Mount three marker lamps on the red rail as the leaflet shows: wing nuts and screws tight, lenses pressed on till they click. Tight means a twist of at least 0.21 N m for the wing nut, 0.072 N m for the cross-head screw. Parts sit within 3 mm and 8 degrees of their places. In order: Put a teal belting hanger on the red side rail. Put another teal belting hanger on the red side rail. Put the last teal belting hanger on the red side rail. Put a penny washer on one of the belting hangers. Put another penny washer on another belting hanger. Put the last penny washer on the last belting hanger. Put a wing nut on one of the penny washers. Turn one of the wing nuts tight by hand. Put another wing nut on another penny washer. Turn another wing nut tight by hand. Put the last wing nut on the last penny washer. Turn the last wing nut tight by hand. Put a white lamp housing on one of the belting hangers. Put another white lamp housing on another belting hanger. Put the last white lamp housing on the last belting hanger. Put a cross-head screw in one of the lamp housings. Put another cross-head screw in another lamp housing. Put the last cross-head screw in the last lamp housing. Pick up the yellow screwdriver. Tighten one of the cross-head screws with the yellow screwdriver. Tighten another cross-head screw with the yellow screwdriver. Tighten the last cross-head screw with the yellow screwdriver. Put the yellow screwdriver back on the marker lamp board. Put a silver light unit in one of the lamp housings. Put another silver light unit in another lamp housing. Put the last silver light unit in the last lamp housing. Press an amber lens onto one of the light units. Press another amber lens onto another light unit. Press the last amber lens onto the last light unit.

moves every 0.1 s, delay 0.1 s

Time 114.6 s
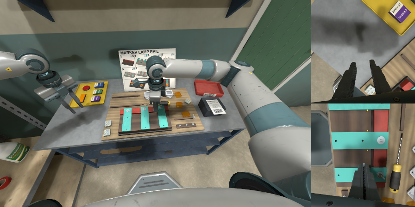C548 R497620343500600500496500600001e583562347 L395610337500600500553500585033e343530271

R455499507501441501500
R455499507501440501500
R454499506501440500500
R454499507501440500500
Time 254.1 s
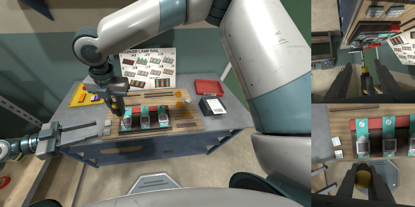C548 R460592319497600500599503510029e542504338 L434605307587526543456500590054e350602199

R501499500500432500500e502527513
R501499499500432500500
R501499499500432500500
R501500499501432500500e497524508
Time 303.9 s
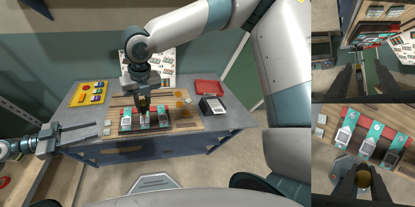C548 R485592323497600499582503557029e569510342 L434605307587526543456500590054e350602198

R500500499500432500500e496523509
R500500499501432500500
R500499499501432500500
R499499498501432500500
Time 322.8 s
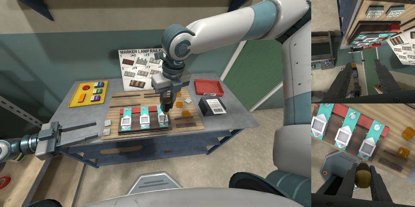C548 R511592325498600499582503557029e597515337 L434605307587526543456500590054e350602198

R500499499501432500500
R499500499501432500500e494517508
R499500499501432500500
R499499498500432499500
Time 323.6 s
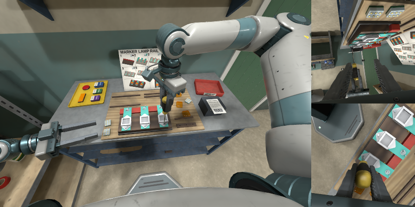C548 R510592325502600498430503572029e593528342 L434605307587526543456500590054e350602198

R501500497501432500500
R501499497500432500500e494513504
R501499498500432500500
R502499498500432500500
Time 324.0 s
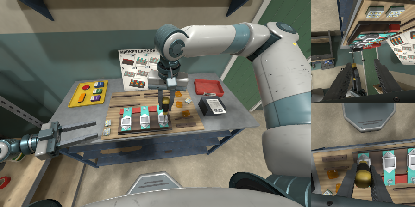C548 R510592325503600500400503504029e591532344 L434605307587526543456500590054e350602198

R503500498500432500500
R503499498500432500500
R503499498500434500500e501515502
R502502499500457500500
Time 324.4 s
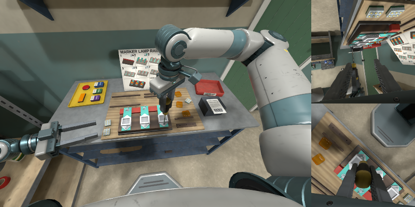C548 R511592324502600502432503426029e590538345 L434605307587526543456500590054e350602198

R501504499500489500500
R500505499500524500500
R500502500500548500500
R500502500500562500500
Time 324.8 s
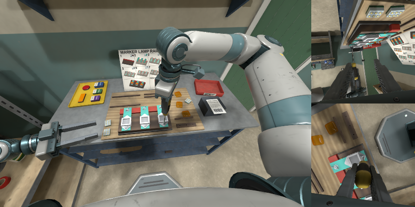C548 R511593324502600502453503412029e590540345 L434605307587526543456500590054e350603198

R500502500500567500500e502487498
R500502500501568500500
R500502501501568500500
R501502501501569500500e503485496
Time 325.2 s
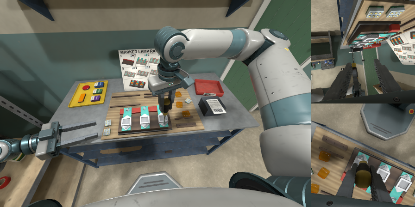C548 R510593325503600500404503472029e590535345 L434605307587526543456500590054e350603199

R501502501500569501500
R502502501500569501500
R502502501500568500500
R502502501500568500500e505486495
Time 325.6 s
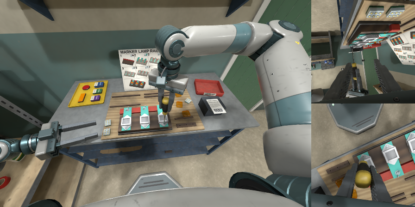C548 R510593325501600498423502563029e593529343 L434605307587526543456500590054e350602199

R502502500500568500500
R502502500500568500500
R503502500500568500500
R503502500500569500500e505484493
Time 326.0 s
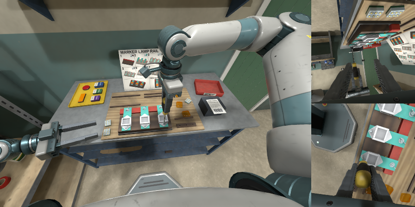C548 R511593326500600498497502600029e595524341 L434605307587526543456500590054e350603199

R503502499500569500500
R503502498500568500500
R502502498500568500500
R502502498500568500500e500481493
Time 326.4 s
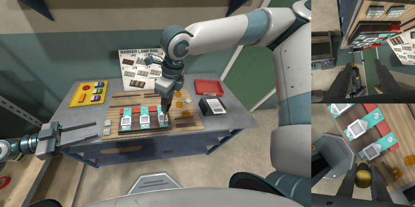C548 R511593326498600499566502575029e597519338 L434605307587526543456500590054e350602199

R502502498500568500500
R502502498500568500500
R502502498500567501500
R501502498500550501500
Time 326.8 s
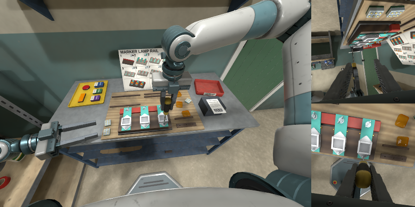C548 R512593325498600501599502489029e596510335 L434605307587526543456500590054e350602199

hold
R501502499500509500500
hold
hold
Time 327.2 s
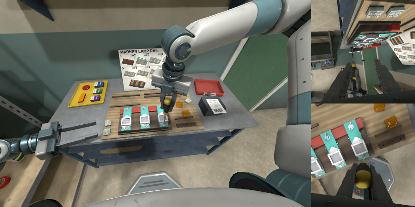C548 R512593325498600501591502458029e596509335 L434605307587526543456500590054e350602199

R501499499501497500500
R501497499501490500500e500499500
R501496500500471500500
R501497501500452500500
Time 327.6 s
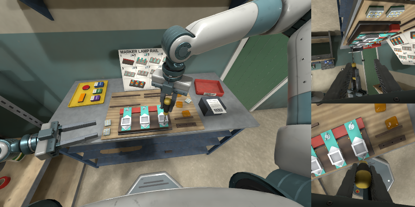C548 R512593325498600502592502462029e596509334 L434605307587526543456500590054e350602199

R501499500500440500500e503517506
R500499501500436500500
R500499500500434500500
R499499500500433500500
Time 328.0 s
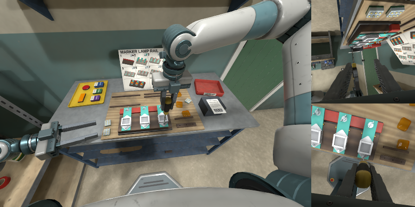C548 R512592325497600500596503528029e597514336 L434605307587526543456500590054e350602198

R500499500501433500500e496516507
R500499500501432500500
R499500499501432500500
R499500498500432499500
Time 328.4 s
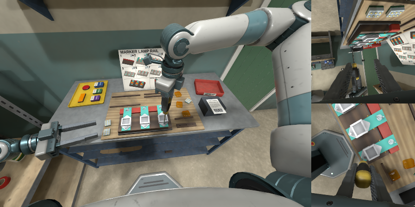C548 R511592326499600498531502595029e596522340 L434605307587526543456500590054e350602198

R499500498500432499500e492516508
R500499498500432500500
R500499498500432500500
R501499498500432500500e494513505
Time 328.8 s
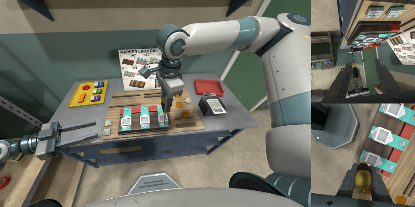C548 R510592325501600497457503590029e593527342 L434605307587526543456500590054e350602198

R501499498501431500500
R501500497500431500500
R501499497500432500500
R502500497500432500500
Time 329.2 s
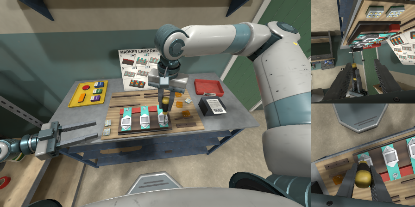C548 R510592325502600499403503525029e591532344 L434605307587526543456500590054e350602198

R502499498500432500500e498514503
R502500498500432500500
R503499498500432500500
R503500498500434500500
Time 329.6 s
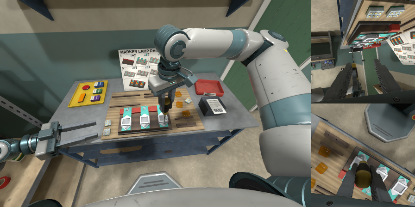C548 R511592324502600501418503442029e590537345 L434605307587526543456500590054e350602198

R502501499500458500500e503504500
R501504499500489500500e504490498
R500504499500524500500e504481497
R500502499501548500500e500481497
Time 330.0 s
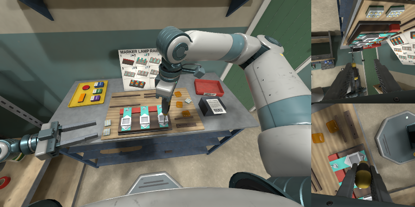C548 R511593324502600502459503409029e591538345 L434605307587526543456500590054e350602198

R500502500500562500500
R500502501500567500500
R500502501500568501500
R500502501501569500500e502485497
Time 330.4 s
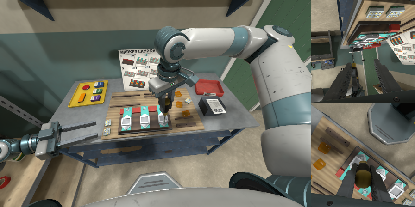C548 R511593325503600500407503462029e591532344 L434605307587526543456500590054e350602199

R501502501501569500500
R501502501501568500500
R501502501501566500500
R502502501500564500500
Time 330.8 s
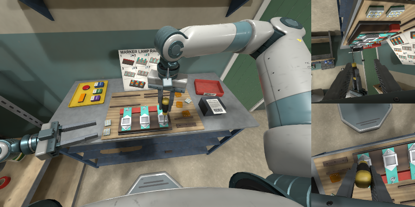C548 R510593325502600499411503545029e592527342 L434605307587526543456500590054e350602199

R502502501500565501500
R502502501501566500500
R502502500501567500500
R503502500500568500500
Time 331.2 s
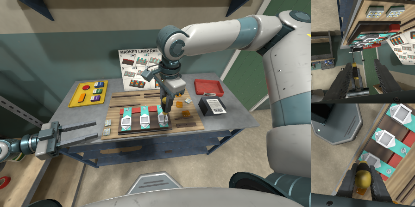C548 R510593326501600497472503596029e594523341 L434605307587526543456500590054e350602199

R503502500500568501500
R503502500500568501500
R503502499501568500500
R502502498501569500500e501482493
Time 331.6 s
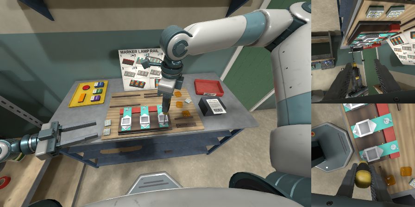C548 R511593326498600498544503590029e596520339 L434605307587526543456500590054e350602199

R502502498500569500500
R502502498500568500500
R502502498500568501500e498481493
R502502498500568501500
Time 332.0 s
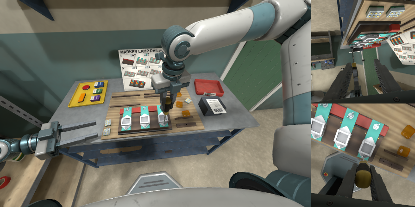C548 R512593325498600500599502514029e596511336 L434605307587526543456500590054e350602199

R502500498500551500500
R501498499500524500500
R501496499501491500500
R501496500501462500500
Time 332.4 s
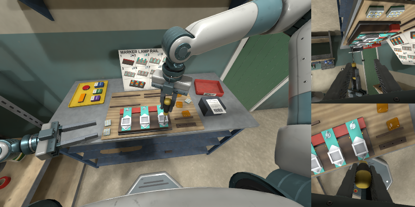C548 R512593325498600501593502463029e596508334 L434605307587526543456500590054e350602198

R501498500500444500500e503514505
R501500500500437500500
R500499501500435500500
R499499501500434500500
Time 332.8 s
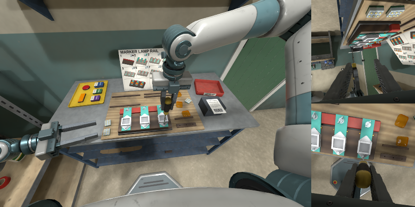C548 R512592325497600500598503521029e597512335 L434605307587526543456500590054e350602198

R499499500500433499500
R499500499501432499500e495518509
R499500499501432500500
R500499499500432500500e495516507
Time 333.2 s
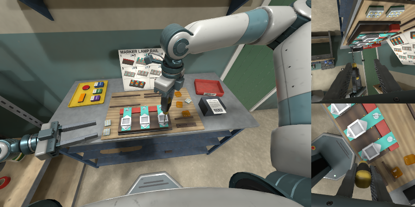C548 R511592326499600498549502587029e596519339 L434605307587526543456500590054e350602198

R500499498500432500500
R500499498500432500500
R500500498500433500500e493507504
R500499498500435500500
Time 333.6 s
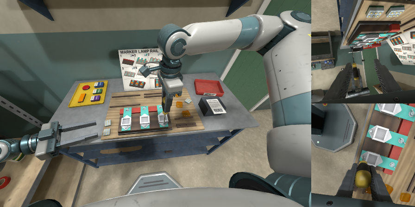C548 R511592325501600497455503589029e593526342 L434605307587526543456500590054e350602198

R500499498501436500500
R501499497501435500500e495513505
R501500498500433500500
R502500497500432500500e496512503
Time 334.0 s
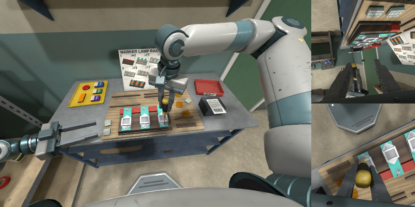C548 R510592325502600499407502538029e592529343 L434605307587526543456500590054e350602198

R502500497500432500500
R502499498500432500500
R502499498500432500500
R503499499500432500500
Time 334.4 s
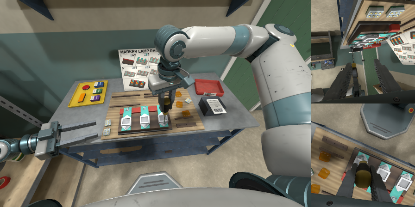C548 R511592324502600501417503444029e591535344 L434605307587526543456500590054e350602198

R503499499500439500500e500512501
R502499499500461500500
R501499499500482500500
hold
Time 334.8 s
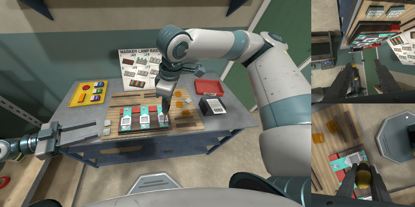C548 R511592324501600502466503406029e591538345 L434605307587526543456500590054e350602198

R501499499
hold
R501500499501503500500
R501503499501510500500
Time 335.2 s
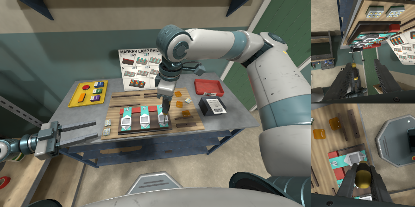C548 R511592324501600502470503405029e591538345 L434605307587526543456500590054e350602198

R501504499500521500500
R500504499500539500500
R500502500500555500500
R500502500500565500500
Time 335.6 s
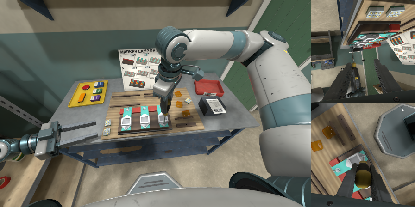C548 R511593324502600502440503420029e590538345 L434605307587526543456500590054e350602199

R500502500500567501500
R500502500501568501500e503486497
R500502501500568500500
R501502501500568500500
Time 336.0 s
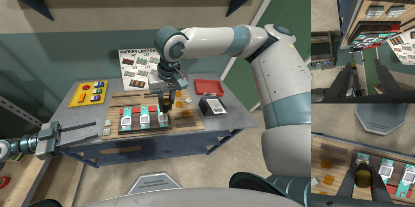C548 R510593325503600500400503492029e591533344 L434605307587526543456500590054e350602199

R501502501500568500500
R502502501501568501500e506485494
R502502501501568501500
R502502501501567500500
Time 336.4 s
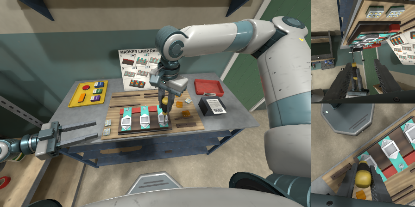C548 R510593325501600498437502577029e593526342 L434605307587526543456500590054e350602199

R502502501500567500500
R502502501500568500500e506486494
R503502500500568501500
R503502499501568501500
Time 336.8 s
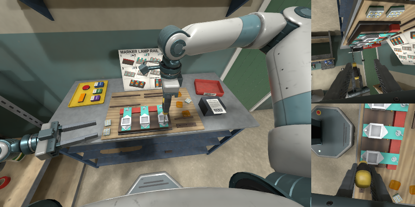C548 R511593326500600497506503600029e595523340 L434605307587526543456500590054e350602199

R503502499501568500500e504485494
R502502499500568500500
R502502499500568500500e501482493
R503502498500567500500
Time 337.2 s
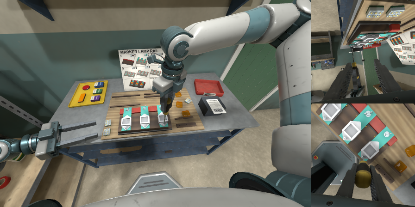C548 R511593326498600499586502552029e596515337 L434605307587526543456500590054e350602199

R503502498501567501500
R502502498501568500500e497480493
R501502498500560500500
R501499498
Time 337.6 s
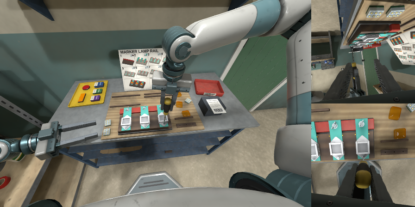C548 R512593325498600501598502480029e596510335 L434605307587526543456500590054e350602199

R501497499501504500500
R502496500500471500500
R501497501500450500500e505515506
R501499500500439500500
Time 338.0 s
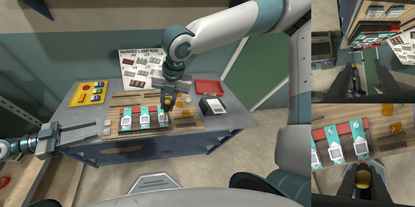C548 R512592325498600501598502483029e596508334 L434605307587526543456500590054e350602199

R500500500500436500500
R499499500500434500500e500519508
R499499500500433500500
R500499500501432500500e497516507
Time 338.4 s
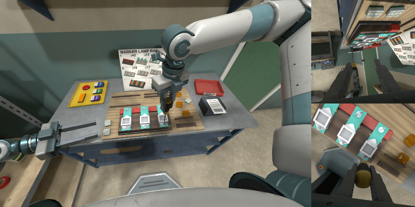C548 R511592326498600499573503568029e597517337 L434605307587526543456500590054e350602198

R500500499501432500500
R500499499500432500500
R499499498500432499500e493516508
R499499498500432499500
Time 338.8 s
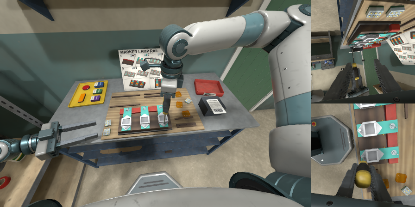C548 R511593326499600497506503600029e596522340 L434605307587526543456500590054e350602198

R499500498501432500500
R500500498500432500500e494515506
R501500498500431500500
R501499498500431500500
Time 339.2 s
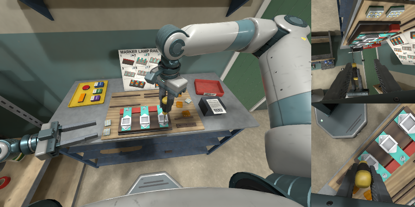C548 R510593325502600498428503569029e593527342 L434605307587526543456500590054e350602198

R501499497500432500500
R502499497500432500500e496514504
R502499497500432500500
R502499498500432500500
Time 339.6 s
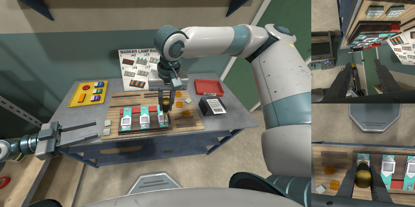C548 R511592324503600500402503478029e591534344 L434605307587526543456500590054e350602198

R502500498500432500500
R503500499500432500500e500516502
R503500499500437500500
R502502499500464500500
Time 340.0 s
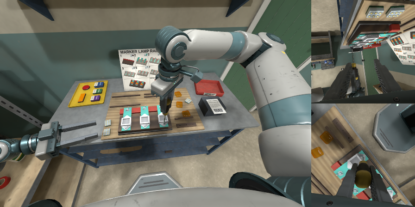C548 R511593324502600502452503412029e590540345 L434605307587526543456500590054e350602198

R501504499500492500500
R501504499500506500500
hold
hold
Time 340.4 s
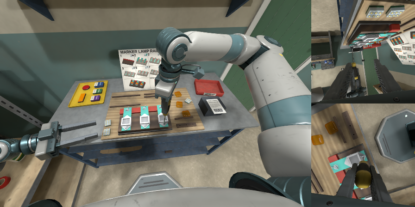C548 R511593324502600502458503409029e590541345 L434605307587526543456500590054e350602199

hold
R501502499500524500500
R500502500500547500500
R500502500500562500500e500486498
